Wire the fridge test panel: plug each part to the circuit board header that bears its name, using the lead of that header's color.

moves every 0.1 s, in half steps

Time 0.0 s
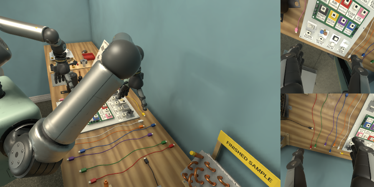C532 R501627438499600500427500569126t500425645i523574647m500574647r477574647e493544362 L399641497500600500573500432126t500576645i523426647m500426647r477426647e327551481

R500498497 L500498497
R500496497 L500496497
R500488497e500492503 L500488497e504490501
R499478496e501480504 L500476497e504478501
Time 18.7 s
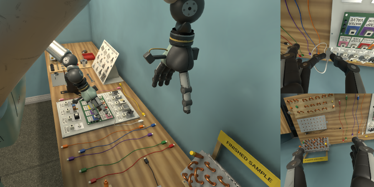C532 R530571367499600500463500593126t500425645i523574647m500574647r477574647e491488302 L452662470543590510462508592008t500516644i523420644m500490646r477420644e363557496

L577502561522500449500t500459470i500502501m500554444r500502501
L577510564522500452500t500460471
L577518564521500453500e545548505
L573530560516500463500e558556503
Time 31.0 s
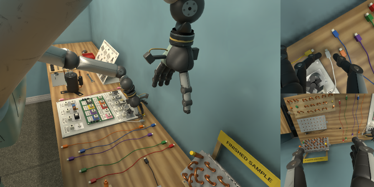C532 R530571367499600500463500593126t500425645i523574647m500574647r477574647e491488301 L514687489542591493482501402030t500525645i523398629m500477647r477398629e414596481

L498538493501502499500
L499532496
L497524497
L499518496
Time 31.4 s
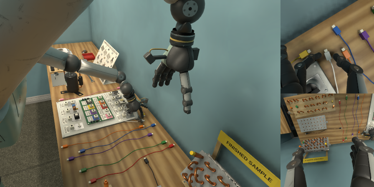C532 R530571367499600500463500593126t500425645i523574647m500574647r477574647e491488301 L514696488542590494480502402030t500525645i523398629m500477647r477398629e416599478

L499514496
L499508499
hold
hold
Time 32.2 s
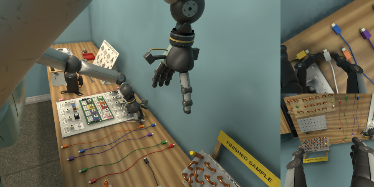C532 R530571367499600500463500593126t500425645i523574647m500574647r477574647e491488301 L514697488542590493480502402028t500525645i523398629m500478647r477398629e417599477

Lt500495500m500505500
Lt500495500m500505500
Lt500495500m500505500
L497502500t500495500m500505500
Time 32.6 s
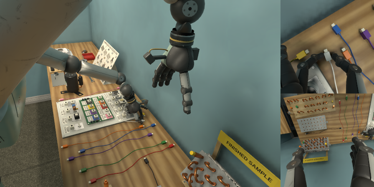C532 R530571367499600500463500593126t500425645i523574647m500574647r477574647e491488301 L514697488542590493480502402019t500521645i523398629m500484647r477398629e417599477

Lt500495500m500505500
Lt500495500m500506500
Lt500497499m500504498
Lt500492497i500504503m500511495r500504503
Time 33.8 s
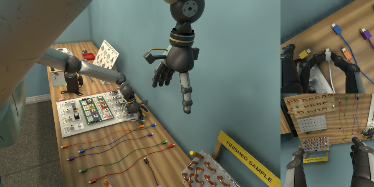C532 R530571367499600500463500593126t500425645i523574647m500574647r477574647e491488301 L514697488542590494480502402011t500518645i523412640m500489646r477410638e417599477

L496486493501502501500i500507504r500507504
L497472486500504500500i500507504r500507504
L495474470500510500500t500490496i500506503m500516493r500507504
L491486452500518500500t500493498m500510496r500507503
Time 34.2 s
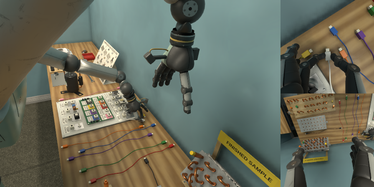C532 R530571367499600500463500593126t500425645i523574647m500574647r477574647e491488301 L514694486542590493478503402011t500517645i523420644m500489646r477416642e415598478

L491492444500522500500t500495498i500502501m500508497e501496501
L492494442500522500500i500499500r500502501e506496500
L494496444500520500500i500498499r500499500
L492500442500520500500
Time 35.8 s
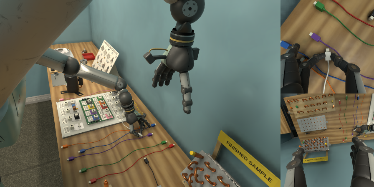C532 R530571367499600500463500593126t500425645i523574647m500574647r477574647e491488301 L510697457536591478443503418011t500517644i523421645m500489646r477418643e416601476

Lt500497499i500501500m500505498r500501500
Lt500501500i500500499m500499500r500500499
hold
Lt500502500m500499500
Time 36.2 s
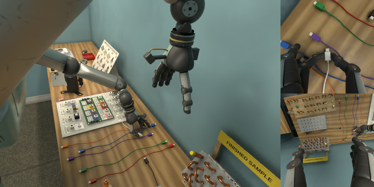C532 R530571367499600500463500593126t500425645i523574647m500574647r477574647e491488301 L510697457536591478443503418014t500518644i523422644m500486647r477418642e416601476

Lt500502500r500501501
Lt500504500m500498499
Lt500509500i500492496m500492499r500498499
Lt500512501i500485492m500490500r500492496
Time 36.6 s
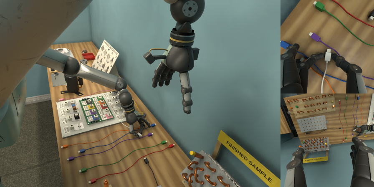C532 R530571367499600500463500593126t500425645i523574647m500574647r477574647e491488301 L510697457536591478443503418019t500521644i523420643m500484646r477417642e416601476

Lt500512501i500486492r500485491
Lt500510501i500486490r500484489
Li500490493m500499500r500488492
Li500493495r500493494
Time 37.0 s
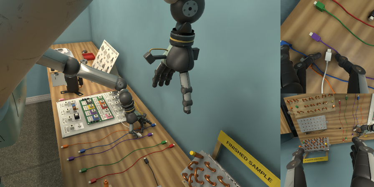C532 R530571367499600500463500593126t500425645i523574647m500574647r477574647e491488301 L510697457536591477443502418036t500530645i523402633m500476647r477401632e416601476

Li500496497
L497496497
L496482499498496493500t500502501i500498498
L496468499496492487500t500499500i500497497
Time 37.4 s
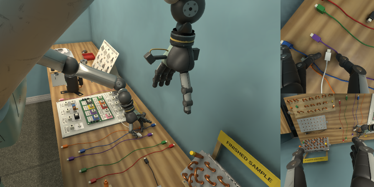C532 R530571367499600500463500593126t500425645i523574647m500574647r477574647e491488301 L510695457539589477444503417039t500533645i523400631m500476647r477398629e414601477

L492468500491484478500t500495500e441500521
L492472500488478466500t500493500
L487480502487476462500
L490484502485478463500
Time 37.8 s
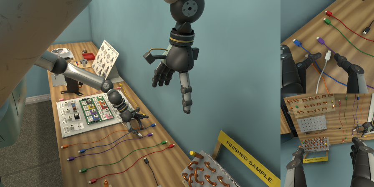C532 R530571367499600500463500593126t500425645i523574647m500574647r477574647e491488301 L509690457558578478457507410033t500528645i523400631m500476647r477398629e398602480

L493490502487482470500
L494494500493486479500
L499496499497492486500
L499498496497496492500
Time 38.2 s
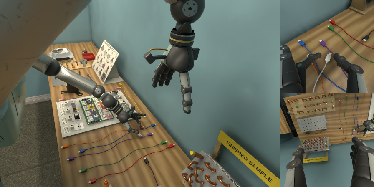C532 R530571367499600500463500593126t500425645i523574647m500574647r477574647e491488301 L508689457573565480468507406032t500526645i523400631m500476647r477398629e389605479

hold
hold
hold
L499504499501512499500
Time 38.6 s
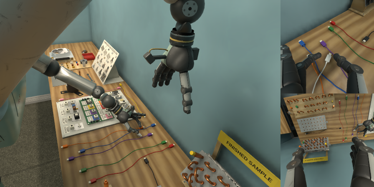C532 R530571367499600500463500593126t500425645i523574647m500574647r477574647e491488301 L508689457574564479467507406032t500526645i523400631m500476647r477398629e388606479

L500510500501526499500
L500516503499534499500
L499520501497536500500
L499524501500526500500i500496497
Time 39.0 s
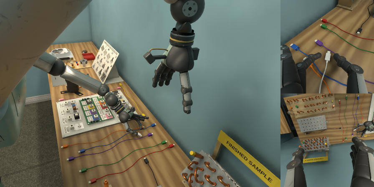C532 R530571367499600500463500593126t500425645i523574647m500574647r477574647e491488301 L508693458567564461446506416032t500526645i523400631m500476647r477398629e395604479

L500526500500516500500
L497522497500508500500i500498498
L497514497
L497508497
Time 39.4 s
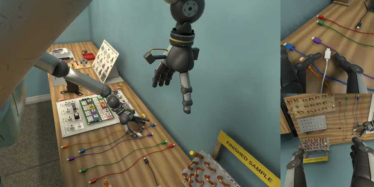C532 R530571367499600500463500593126t500425645i523574647m500574647r477574647e491488301 L508698458565563458442506419032t500526645i523397629m500476647r477398629e400606477

hold
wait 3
L499502499t500499500
L499506499
hold
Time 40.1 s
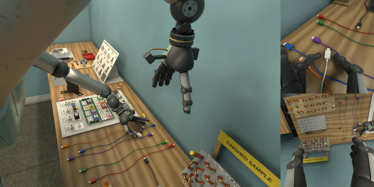C532 R530571367499600500463500593126t500425645i523574647m500574647r477574647e491488301 L508698458565563458442506419032t500526645i523397629m500476647r477398629e400606477

hold
hold
L499504499t500498500m500502500
L499502499t500494500m500505500
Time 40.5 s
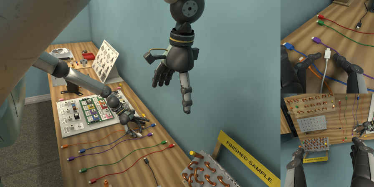C532 R530571367499600500463500593126t500425645i523574647m500574647r477574647e491488302 L508698458565563458442506419031t500526645i523397629m500477647r477398629e401606477

Lt500491500m500508500
Lt500488500m500510500
Lt500488496i500502502m500517494r500502502
Lt500472486i500506505m500538477r500503503
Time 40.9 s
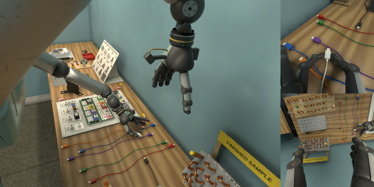C532 R530571367499600500463500593126t500425645i523574647m500574647r477574647e491488302 L508698457565563458442506419013t500517645i523397629m500487646r477398629e400606477

Lt500461473m500550456r500506505
Lt500459471i500506505m500551452r500506505
L499500499t500460471i500506505m500552451r500506505
Li500506505r500506505
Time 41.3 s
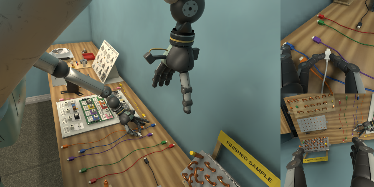C532 R530571367499600500463500593126t500425645i523574647m500574647r477574647e491488301 L508698458565563458442506419008t500514643i523404635m500488644r477402633e400606477

Li500507505r500506505
Lm500553450r500506505
hold
Li500503502r500508505
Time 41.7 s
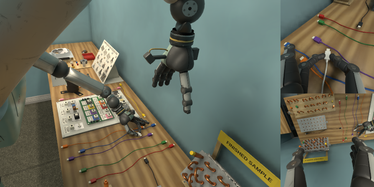C532 R530571367499600500463500593126t500425645i523574647m500574647r477574647e491488301 L508698458565564459442507419008t500514643i523411640m500488644r477404635e400606477

L499496496
L496478496
L493456499500502503500e490474524
L489432506507510510500t500463474m500551454
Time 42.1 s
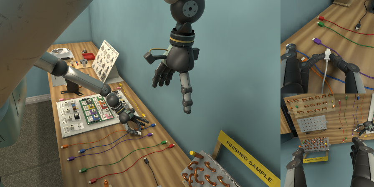C532 R530571367499600500463500593126t500425645i523574647m500574647r477574647e491488301 L508694458565564459441507419008t500514643i523413641m500488644r477415642e398603480

L482420513517518520500t500467479i500501500m500547462r500498499
L475424520523528525500t500466478m500548460r500496498
L472434523526536525500t500462474i500501500m500551453
L469444526527538524500t500461472i500503502m500553450
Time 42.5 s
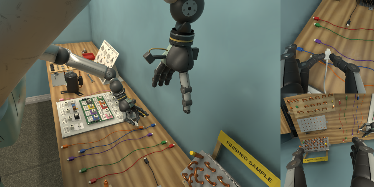C532 R530571367499600500463500593126t500425645i523574647m500574647r477574647e491488301 L504681462549577459429508430008t500514643i523415642m500488644r477414642e401590488

L468450525531540522500i500505502
L466458526533540521500i500504502
L465464527533540518500
L464468526534540514500i500503501
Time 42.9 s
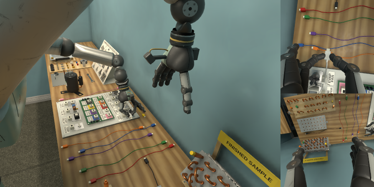C532 R530571367499600500463500593126t500425645i523574647m500574647r477574647e491488301 L495670469523593470409509459008t500514643i523419644m500488644r477414642e408580491

L464472526536540512500
L464474526535540509500
L464478526535540507500
L461482526537540505500t500465477i500502501m500550458
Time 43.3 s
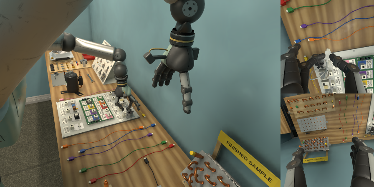C532 R530571367499600500463500593126t500425645i523574647m500574647r477574647e491488301 L488665476511599490401509489008t500514643i523422645m500488644r477414642e410574492

L461484526537540502500t500469482i500507503m500545466r500501500
L461486526535538498500t500474486m500540474r500502501
L459488527534538494500t500479490m500533481e468478513
L458492529532540492500t500481492i500501500m500530484r500497498e456482513
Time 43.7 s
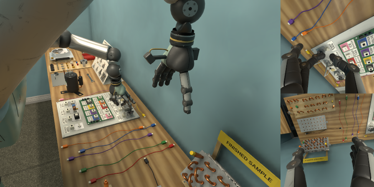C532 R530571367499600500463500593126t500425645i523574647m500574647r477574647e491488301 L479662483512598513403509521009t500515643i523428648m500488645r477419645e404570495

L458494529531540491500i500497499r500494497
L458498529531542488500
L458502529531542485500t500480491i500496498r500494496
L457504530528542483500t500478489i500497498m500532481
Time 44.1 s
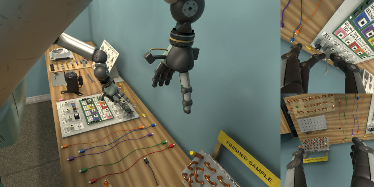C532 R530571367499600500463500593126t500425645i523574647m500574647r477574647e491488301 L471662490527592530415508552009t500515644i523425647m500488645r477414642e388567497

L457506530527542481500r500500499
L457510530522542480500t500473486i500498499m500538475r500502501
L457516530520542480500t500467480m500545466r500504502
L457522536515546481500t500464476m500548459r500506503
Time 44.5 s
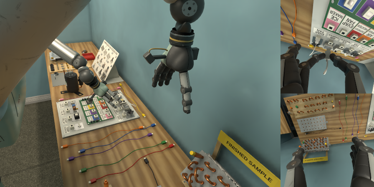C532 R530570367499600500463500593126t500425645i523574647m500574647r477574647e491488301 L462665497547582533436506576009t500515644i523423645m500488645r477415642e367561496

L458530537511546483500t500461472m500551452r500504502
L464542534507538487500t500460471m500553449r500504502
L471552527503526494500t500461471r500503501
L482548516501514499500t500464476i500501501m500550456r500504502
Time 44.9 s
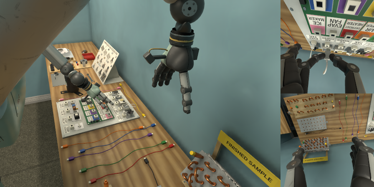C532 R530571367499600500463500593126t500425645i523574647m500574647r477574647e491488302 L455672504560576523458506590008t500514643i523423645m500488645r477419644e361559495

L490534504500506500500t500469481i500505502m500546464r500506503
L497520497t500473485i500507503m500541472r500507503
L497510497t500479489m500534479r500505502
Lt500482492i500501500m500530484r500501500
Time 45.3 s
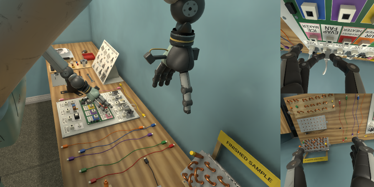C532 R530571367499600500463500593126t500425645i523574647m500574647r477574647e491488301 L453679506562576521462506592009t500514643i523428647m500488645r477427647e363562495

L500500497i500497499m500530483
Lt500481491i500495498r500497499
hold
L499498499
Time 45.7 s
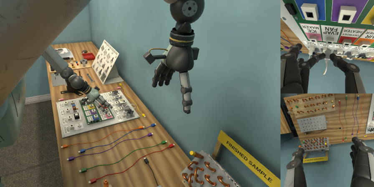C532 R530571367499600500463500593126t500425645i523574647m500574647r477574647e491488302 L453680506562576521462506592009t500515644i523425646m500488645r477424646e363563495

Lt500480491i500498499r500498499
hold
hold
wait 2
L501504499497500509500
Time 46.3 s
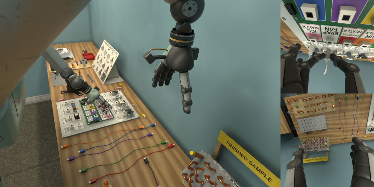C532 R530571367499600500463500593126t500425645i523574647m500574647r477574647e491488301 L453680506561577520462506592009t500515644i523423645m500488645r477422645e363563495

L504512501496498518500
L506516503495498520500t500478489m500533480
L504518501495498517500t500480490m500530483
L501514499497500511500
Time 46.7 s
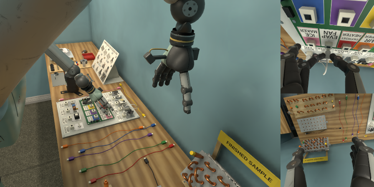C532 R530571367499600500463500593126t500425645i523574647m500574647r477574647e491488302 L454684507550585518460504592009t500515644i523423645m500488645r477422645e367564496

L499508499
L499506499t500480491
L497506497
L497506497501500496500
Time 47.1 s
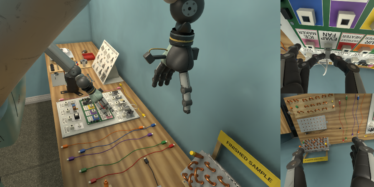C532 R530571367499600500463500593126t500425645i523574647m500574647r477574647e491488301 L454685507550585518460504592009t500515644i523423645m500488645r477422645e368565496

L497510497501498493500t500476488i500499500m500536478
L496514496501498490500t500472484m500541471
L493518496501500487500t500468480m500545465
L494520497498500487500t500465477m500549459
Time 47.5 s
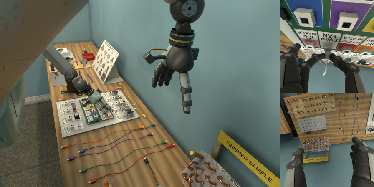C532 R530571367499600500463500593126t500425645i523574647m500574647r477574647e491488302 L453686507557580519460506591008t500514643i523422645m500488645r477422645e367566496

L496524499497500492500t500462473m500552453
L497522500t500461471m500553449
L497520497
Lt500462472
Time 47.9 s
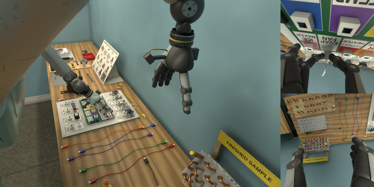C532 R530571367499600500463500593126t500425645i523574647m500574647r477574647e491488302 L453688507559578519460509591008t500513642i523422645m500487645r477422645e367568495

L499512499
hold
hold
hold
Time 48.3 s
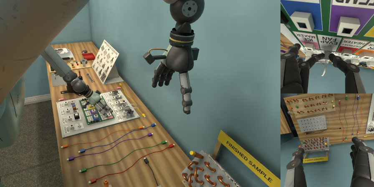C532 R530571367499600500463500593126t500425645i523574647m500574647r477574647e491488302 L453688507559578519460509591008t500513642i523422645m500487645r477422645e367568495

L499504499
L500496497501500501500
L500496497
L500496497501500501500
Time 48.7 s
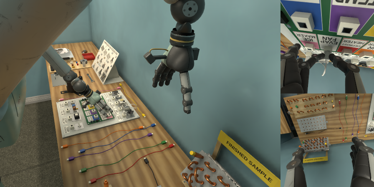C532 R530571368499600500463500593126t500425645i523574647m500574647r477574647e491488302 L453688507559579519460508591008t500513642i523422645m500487645r477422645e367568495

hold
hold
Lt500466477i500502501m500551457r500502500
Lt500470482i500506502m500546465r500505502
Lt500475486m500540473r500506502
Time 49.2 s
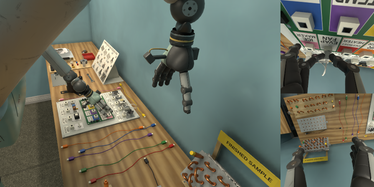C532 R530571367499600500463500593126t500425645i523574647m500574647r477574647e491488301 L453688506558579519460507591008t500513642i523424646m500487645r477425646e367568495

Lt500479490i500505502m500534480
L500496500t500499498i500492497m500511495r500492497
Lt500515499i500479489m500487498r500479489
Lt500521498i500474484m500489497r500473484
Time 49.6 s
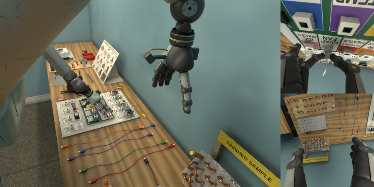C532 R530571367499600500463500593126t500425645i523574647m500574647r477574647e491488301 L453688506558579519460507591013t500517643i523419644m500486645r477419644e367568495

Lt500523497i500477484m500488496r500477484
Lt500506501m500490501
Lt500496502m500496503
Lt500492503m500500504
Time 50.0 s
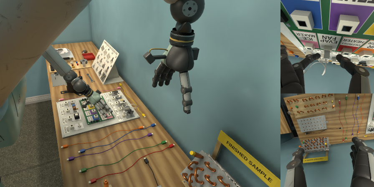C532 R530571367499600500463500593126t500425645i523574647m500574647r477574647e491488301 L453688507558579519460507591042t500533642i523397629m500473643r477398629e367567495

hold
Lt500497502
Lm500502501
hold
hold
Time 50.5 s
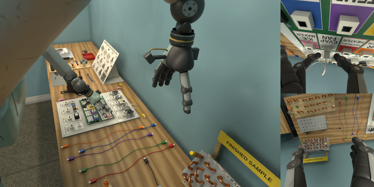C532 R530571367499600500463500593126t500425645i523574647m500574647r477574647e491488301 L453688507558579519460507591033t500526645i523396628m500475647r477397628e367567495

hold
L484478490t500499500i500501501m500501500r500501501
L470456482
L459440471499500501500
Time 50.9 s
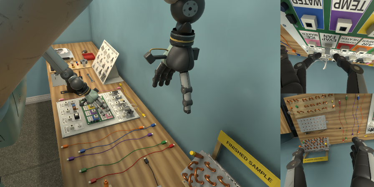C532 R530571367499600500463500593126t500425645i523574647m500574647r477574647e491488301 L449682505558579519460507591032t500526645i523397629m500476647r477397629e363564495

L453434457497502506500
L447434440492502517500
L445442424486502528500
L448452413481502540500
